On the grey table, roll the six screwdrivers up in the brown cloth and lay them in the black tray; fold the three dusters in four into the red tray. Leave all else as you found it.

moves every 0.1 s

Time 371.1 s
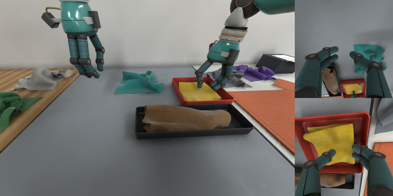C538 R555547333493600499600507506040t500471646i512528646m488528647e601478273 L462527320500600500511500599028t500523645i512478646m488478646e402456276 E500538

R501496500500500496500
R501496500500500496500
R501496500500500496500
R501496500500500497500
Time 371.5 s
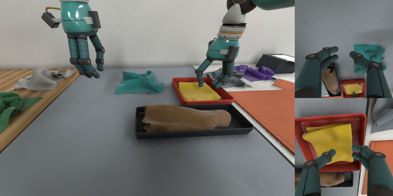C538 R556545333499600500600501506040t500471646i512528646m488528647e600476274 L462527320500600500511500599028t500523645i512478646m488478646e402456276 E500538

R500494500
R500492500
R499489500
R498488500
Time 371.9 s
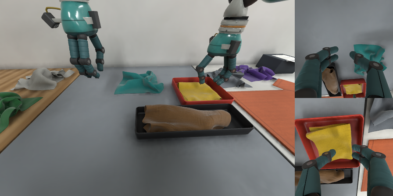C538 R555542333500600500600500506040t500471646i512528646m488528647e600474274 L462527320500600500511500599028t500523645i512478646m488478646e402456276 E500538

R496487501
R495487501
R497492500
hold
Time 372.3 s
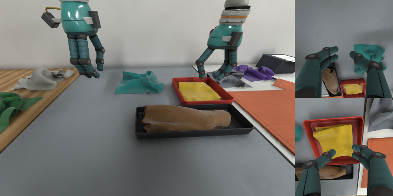C538 R554537333500600500600500506040t500471646i512528646m488528647e600472275 L462527320500600500511500599028t500523645i512478646m488478646e402456276 E500538

hold
hold
R493498501t500506500i500495500m500495500 L502502507t500501500i500499500m500499500
R484496502 L504506514
R475495504i500495500m500495500 L506510521i500499500
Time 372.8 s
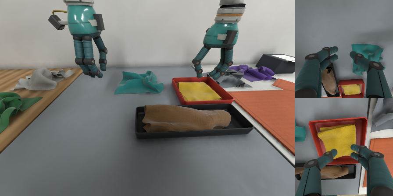C538 R549536334500600500600500506031t500476646i512524646m488524647e598472276 L463529324500600500511500599029t500524645i512478646m488477647e404457278 E500538

R469494505t500503499i500498500m500498500 L507511526
R466495505t500507498i500495499m500495499 L507511526
R466496505t500501500i500499500m500499500 L507511522
R466499505 L506511518
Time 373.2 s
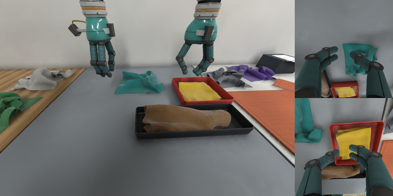C538 R535534336500600499600500506024t500479645i512521646m488521646e587472281 L466534335500600499511501599030t500524645i512477647m488477647e413461282 E500538

R466500506t500497501 L505510516
R465502506 L504509515
R466501506 L504509513
R471501505 L504508511
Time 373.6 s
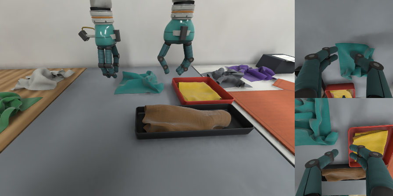C538 R520535338500600499600500506027t500477645i512522646m488522646e573472285 L468538341500600499511500599030t500524645i512477647m488477647e420465284 E500538

R478501505501500500500 L503506509
R484501503 L502504507
R489501502 L502504504
R494500501 L501502502
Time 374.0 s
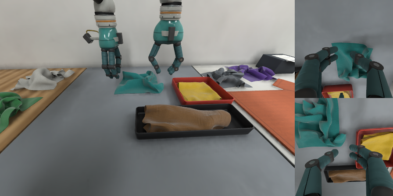C538 R513535340500600500600500506027t500477645i512522646m488522646e566472286 L469540343500600500511500599030t500524645i512477647m488477647e424467284 E500538

hold
R500500500
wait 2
L501503499500499500500t500497499i500503499m500503499
L501506497500498500500t500499500i500501500m500501500
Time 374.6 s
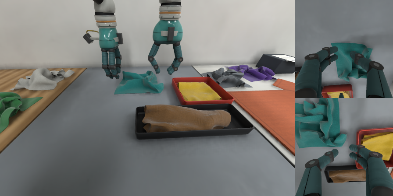C538 R513535340500600500600500506027t500477645i512522646m488522646e565472286 L469540343500600500510500599029t500523645i512478646m488478646e424467284 E500538

L501509495500497500500t500496499i500503499m500503499
L501511495500496500500t500492498i500506499m500506499
L502512495500495500500t500501500i500499500m500499500
L503512495500495500500t500503501i500498501m500498501
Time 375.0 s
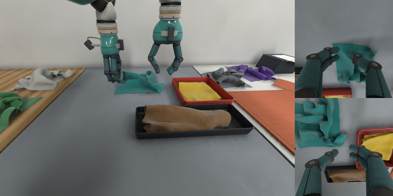C538 R513535340500600500600500506027t500477645i512522646m488522646e565472286 L469544341500600500506500600020t500518644i512482646m488482646e424469284 E500538

L502512495500496500500
L502513495500496500500t500502501
L501513496500496500500
L501512496
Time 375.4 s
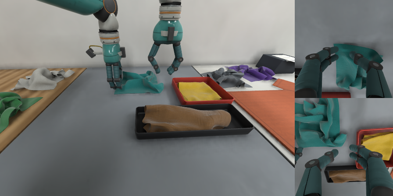C538 R513535340500600500600500506027t500477645i512522646m488522646e565472286 L470551339500600500498500600027t500523645i512479647m488479647e424472284 E500538

L501510497500499500500
L501509499
L500507500
L500505500
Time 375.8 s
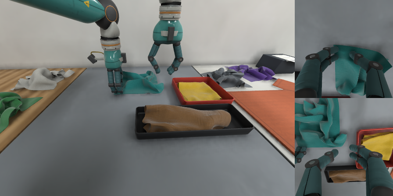C538 R513535340500600500600500506027t500477645i512522646m488522646e565472286 L471554338500600500497500600027t500523645i512479647m488479647e424474284 E500538

hold
hold
hold
hold
L500503501t500496500i500505500m500505500
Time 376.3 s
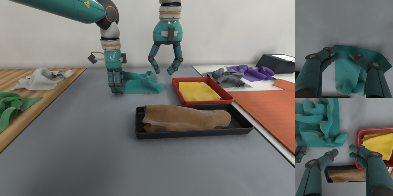C538 R513535340500600500600500506027t500477645i512522646m488522646e565472286 L471554339500600500497500600027t500523645i512479646m488479646e424474284 E500538

L500503503
L500502503t500496500
L499502503t500496500i500504500m500504500
L499502503t500496500i500504500m500504500
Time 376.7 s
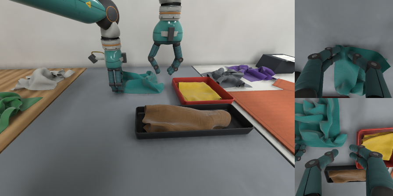C538 R513535340500600500600500506027t500477645i512522646m488522646e565472286 L471554340500600500497500600017t500518645i512484646m488484646e425474284 E500538

L500502503t500496500i500504500m500504500
L500502503t500496501i500504501m500504501
L499502503t500497501i500504501m500504501
L499502503t500496500i500504500m500504500
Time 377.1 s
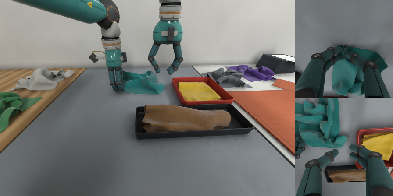C538 R513535340500600500600500506027t500477645i512522646m488522646e565472286 L470554341500600500498500600007t500512645i512489647m488489647e426475284 E500538

L500502503t500495500i500505500m500505500
Li500505500m500505500
Lt500496500i500505500m500505500
Lt500496500i500505500m500505500
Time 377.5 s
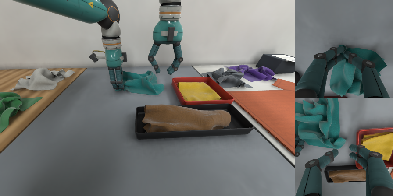C538 R513535340500600500600500506027t500477645i512522646m488522646e565472286 L470554342500600500497500600000t500509646i512494647m488493647e427475284 E500538

Lt500495500i500506500m500506500
Lt500499499i500504499m500504499
Lt500492496i500507497m500507497
Lt500485493i500511494m500512494
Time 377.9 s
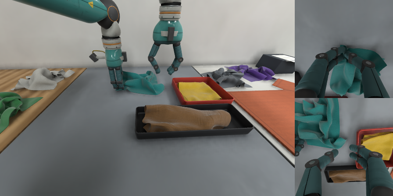C538 R513535340500600500600500506027t500477645i512522646m488522646e565472286 L470554342500600500497500600000t500509646i512495647m488495647e427475284 E500538

Lt500481491i500514493m500514493
hold
hold
R498500500500501500500 L497500498
R496500499500502500500 L494497497
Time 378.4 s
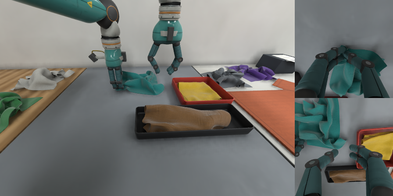C538 R513535340500600500600500505027t500477645i512522646m488522646e565472286 L470554341500600500497500600000t500508646i512496647m488495647e426475284 E500538

R492500498500503500500 L490494495
R490500497500504500500 L487492494
R489500497500505500500 L485494492
R490500497500505500500 L485497492
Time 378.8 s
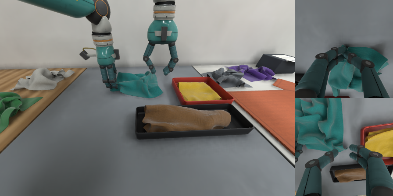C538 R509535339500600500600500500027t500477645i512522646m488522646e563472286 L465551339500600500497500600000t500507646i512496647m488495647e419472283 E500538

R490501497500505500500 L484499492
R489501496500506500500 L484499491
R489501496500506500500 L483500491
R489500496500506500500 L483500491
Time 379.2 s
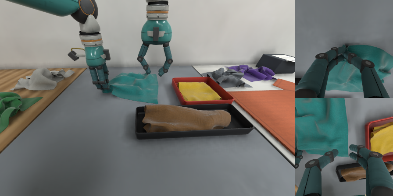C538 R504535337500600500600500490027t500477645i512522646m488522646e560472286 L457551335500600500498500600000t500507646i512496647m488495647e411470280 E500538

R489500497500506500500 L483500491
R489500497500505500500 L484500491
R489501497499505500500 L484500491
R489501496499506500500 L484499491
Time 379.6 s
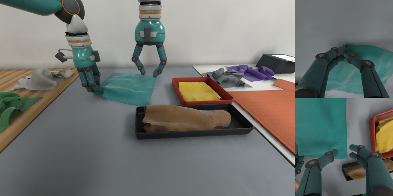C538 R499535335500600499598500482027t500477645i512522646m488522646e556473286 L450550331500600500498500600000t500507646i512496647m488495647e404469277 E500538

R489500496500506500500 L483499491
R490500497501505500500 L484499491
R491500497500504500500 L487500493
R493500498500504500500 L489500494
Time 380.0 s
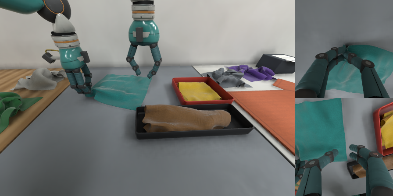C538 R495535334500600500597500474027t500477645i512522646m488522646e553473286 L443550328500600500498500600000t500507646i512496647m488495647e397468274 E500538

R495500499500503500500 L492500496
R496500499500502500500 L495500497
hold
L499500500
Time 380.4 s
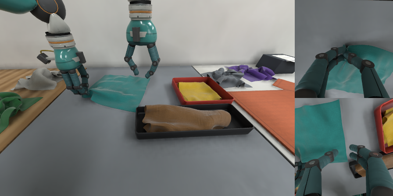C538 R494535334500600500596500472027t500477645i512522646m488522646e551472286 L441550327500600500498500600000t500507646i512496647m488495647e395467272 E500538

hold
hold
R499501498500504500500 L499500500
R497502496500508500500 L498500500
R495502494500512500500 L497500500500501500500
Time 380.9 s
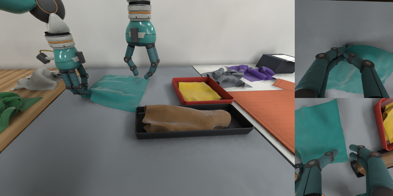C538 R493535333500600500594500466027t500477645i512522646m488522646e551473286 L441550327500600500498500600000t500507646i512496647m488495647e395467272 E500538

R494502492500515500500 L497500501
R494502492500516500500 L496500501500502500500
R494502492500517500500 L496501500
R494501492500517500500 L496501500500501500500
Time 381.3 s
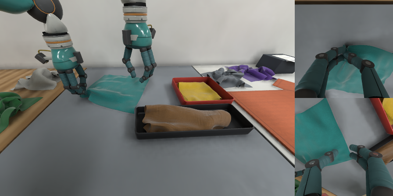C538 R490536329500600500581500442027t500477645i512522646m488522646e551474286 L439550327500600500500500600000t500507646i512496647m488495647e394467272 E500538

R494501492500517500500 L496500501500502500500
R494502493499517500500 L496500501
R494502492499517500500 L497501500500501500500
R494502492500517499500 L497501500500502500500
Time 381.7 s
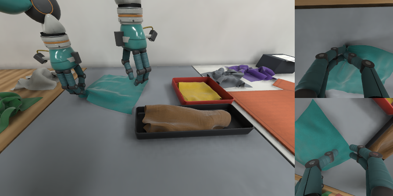C538 R488537326500600500564500423027t500477645i512522646m488522646e551475285 L438550327500600500502500600000t500507646i512496647m488495647e393467271 E500538

R494502492500517499500 L496500500
R494503492500517500500 L495500500500501500500
R494504492500516500500 L495500500500502500500
R494505492500516500500 L496500500
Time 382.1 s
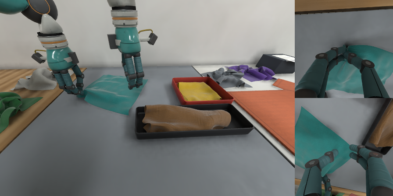C538 R485538322500600500543500410027t500477645i512522646m488522646e550476285 L436550327500600500505500600000t500507646i512496647m488495647e393467271 E500538

R493505492500517500500 L496500500500502500500
R493505491500517500500 L495501500
R493505491500517500500 L495501500500502500500
R494506492500517500500 L495500500
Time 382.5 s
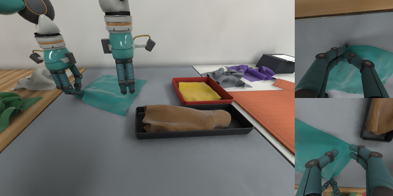C538 R482540319500600500521500402027t500477645i512522646m488522646e549478285 L434551327500600500507500600000t500507646i512496647m488495647e392467270 E500538

R494506492500517500500 L495500500500502500500
R494506492500517500500 L495500500
R494506492500516500500 L495500499500502500500
R494505493500514500500 L496500500
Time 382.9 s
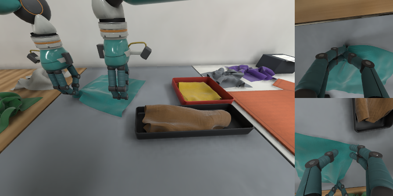C538 R479543315500600500493500400027t500477645i512522646m488522646e548480284 L431551327500600500510500599000t500507646i512496647m488495647e390467269 E500538

R495504494500511500500 L497500500500501500500
R497503496500508500500 L498500500
R498502498499505500500
R499501499499503500500
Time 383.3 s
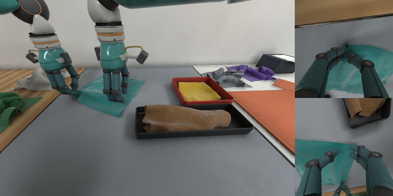C538 R478544313500600500482500402027t500477645i512522646m488522646e547481283 L431551327500600500511500599000t500507646i512496647m488495647e390467269 E500538

R500500499500501500500 L499500500
hold
L500500500
hold
R500501500
R499503498500502500500
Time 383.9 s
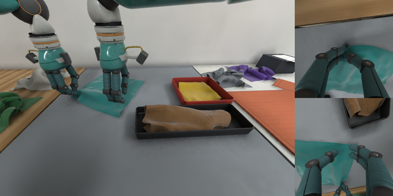C538 R478544313500600500482500402027t500477645i512522646m488522646e547481283 L431551327500600500511500599000t500507646i512496647m488495647e390467269 E500538

R497505496500504500500e498507498
R496507494500506500500
R495509493500507500500
R495510493500507500500
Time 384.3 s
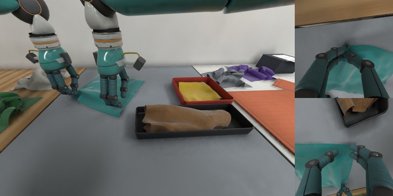C538 R477547311500600500474500403027t500477645i512522646m488522646e546484283 L431551327500600500511500599000t500507646i512496647m488495647e390467269 E500538

R496511494500507500500
R497511495500506500500
R498511496500504500500
R498510497
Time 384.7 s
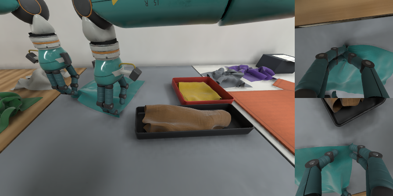C538 R475552309500600500466500406027t500477645i512522646m488522646e545487281 L431551327500600500511500599000t500507646i512496647m488495647e390467269 E500538

R499508499
R500505500
R500503500
hold
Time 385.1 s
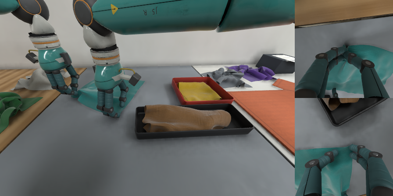C538 R475554308500600500465500406027t500477645i512521646m488521646e544488281 L431551327500600500511500599000t500507646i512496647m488495647e390467269 E500538

R500502500
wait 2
R501502501t500505500i500496500m500496500
R501502502
R502502503t500505500m500496500
R502502503t500505500i500496500m500496500
